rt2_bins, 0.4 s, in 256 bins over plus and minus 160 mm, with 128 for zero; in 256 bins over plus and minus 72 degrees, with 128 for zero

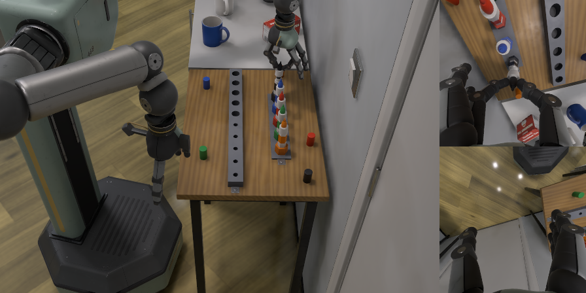R 418 -300 261, 0 0 -100, 0 100 0, 126, tips 0 -75 145, 23 74 147, 0 74 147, -23 74 147. L 582 303 153, 0 0 -100, -99 16 0, 10, tips 0 15 144, 23 -77 145, 0 -13 146, -23 -78 145. Base. Camera 734 -1008 1156, -18 66 -73, 97 25 -1

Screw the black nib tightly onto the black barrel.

0 128 128 128 128 128 128 0 128 128 128 128 128 128 128 128 128 128 128 128 128 128 120 128 128 128 255 128 128 128 128 128 128 128 128 128 128 128 128 128 128 128
